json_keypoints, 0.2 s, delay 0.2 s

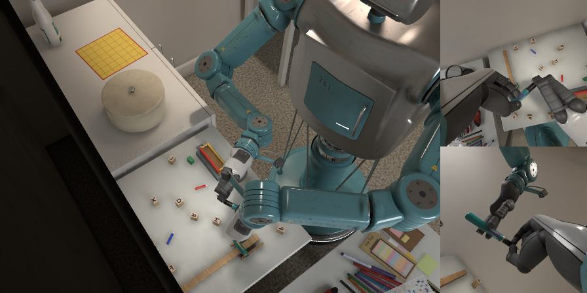R 581 0 181, 81 18 -55, 52 20 83, 0, tips 17 39 106, 19 53 108, 6 45 63. L 555 60 181, -60 -34 -73, -73 -14 67, 8, tips 14 -40 122, 24 -63 126, 6 -63 126. Base. Camera 833 294 1020, -36 -41 -84, -73 68 -2
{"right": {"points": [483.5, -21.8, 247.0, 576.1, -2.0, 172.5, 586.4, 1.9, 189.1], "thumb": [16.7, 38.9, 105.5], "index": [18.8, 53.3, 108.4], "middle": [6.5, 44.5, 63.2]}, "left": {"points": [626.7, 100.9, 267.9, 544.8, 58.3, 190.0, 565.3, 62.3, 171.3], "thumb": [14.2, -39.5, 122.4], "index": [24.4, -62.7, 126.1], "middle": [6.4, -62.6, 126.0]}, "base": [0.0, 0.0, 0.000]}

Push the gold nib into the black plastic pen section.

{"right": {"points": [485.0, -24.9, 246.1, 577.2, -4.7, 171.3, 587.6, -0.7, 187.9], "thumb": [20.2, 50.9, 98.6], "index": [22.3, 39.3, 98.3], "middle": [6.5, 44.5, 63.6]}, "left": {"points": [626.6, 98.1, 268.9, 547.7, 55.9, 188.4, 562.3, 58.6, 175.1], "thumb": [14.7, -61.9, 111.6], "index": [22.3, -49.5, 121.8], "middle": [5.8, -49.2, 120.0]}}
